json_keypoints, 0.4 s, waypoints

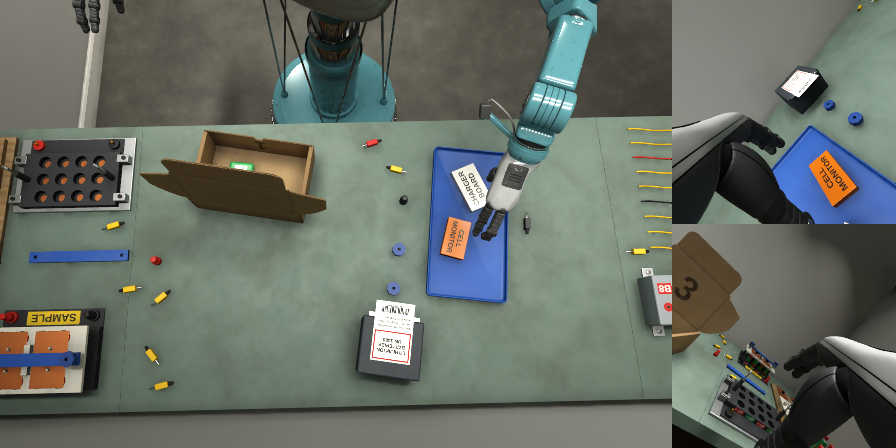R 414 -291 193, 54 20 -82, 77 28 57, 96, tips 15 -12 123, 21 105 124, 4 107 125. L 382 548 143, 4 0 -100, -97 -23 -4, 96, tips 15 12 123, 21 -104 125, 4 -106 126. Base. Camera 746 419 1007, -21 -12 -97, -48 87 0
{"right": {"points": [348.9, -314.7, 291.0, 369.0, -307.5, 159.5, 458.3, -275.0, 226.1], "thumb": [14.9, -12.4, 122.9], "index": [21.1, 105.4, 124.2], "middle": [3.8, 106.6, 125.1]}, "left": {"points": [377.9, 547.5, 262.6, 326.0, 534.8, 140.4, 438.8, 561.3, 144.9], "thumb": [15.2, 11.5, 123.3], "index": [21.1, -103.5, 125.0], "middle": [4.2, -105.9, 125.7]}, "base": [0.0, 0.0, 0.000]}

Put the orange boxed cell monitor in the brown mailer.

{"right": {"points": [348.9, -314.6, 291.1, 369.0, -307.6, 159.5, 458.3, -274.9, 226.0], "thumb": [14.9, -12.5, 123.3], "index": [21.2, 105.6, 124.1], "middle": [3.7, 106.7, 125.0]}, "left": {"points": [421.5, 543.5, 177.2, 369.5, 531.2, 55.1, 482.6, 556.8, 59.5], "thumb": [15.3, 11.3, 123.4], "index": [21.2, -105.6, 124.8], "middle": [4.2, -106.2, 125.7]}}
